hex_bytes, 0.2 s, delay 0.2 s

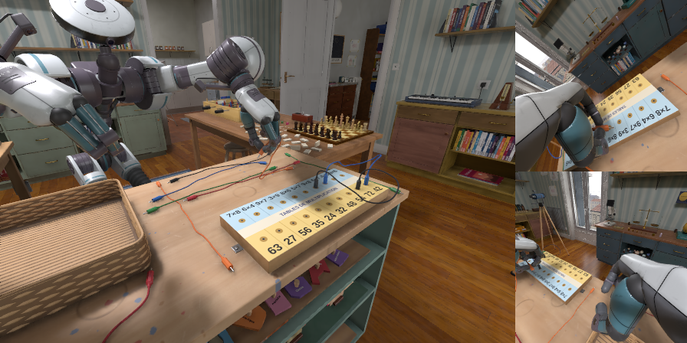R -260 130 379, 28 88 39, 81 0 -58, 11, tips 24 36 133, 26 81 135, 8 54 93. L 17 206 593, 14 98 10, -68 2 74, 0, tips 24 -43 133, 27 -69 136, 9 -56 78. Camera 372, -1 41 91, 100 2 0

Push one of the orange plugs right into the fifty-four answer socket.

800801800800800800E898008008008008008008008008006666838B07F165B7D4FEF800800800800800800800800800
